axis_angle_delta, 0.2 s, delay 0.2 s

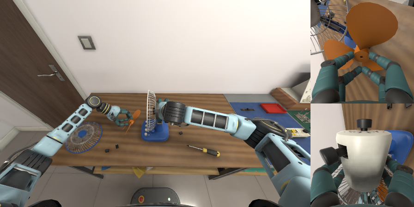R 498 -33 236, 65 14 -75, -75 1 -66, 81, tips 19 -46 131, 19 51 131, -19 51 131, -19 -47 131. L 502 171 135, 2 -68 -74, -59 59 -55, 29, tips 18 20 131, 19 -24 131, -19 -6 127, -19 5 126. Base. Head 0 47. Camera 135 2 681, 68 0 -73, 0 -100 0

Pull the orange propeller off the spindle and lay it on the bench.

right position: -0.1 -0.2 0.1; rotation: -0.96 0.05 -0.29 0.3; gripper: 6.6; thumb: 0.0 3.8 -0.7; index: -0.1 -6.2 -1.8; middle: -0.2 -6.0 -1.6; ring: -0.1 5.7 -1.8
left position: 0.5 3.6 -4.0; rotation: 0.38 -0.66 -0.65 50.3; gripper: 1.4; thumb: 0.0 -1.4 -0.5; index: 0.0 2.5 -0.9; middle: 0.0 0.9 -0.5; ring: 0.0 -0.8 -0.4
base: 0.0 0.0 0.0
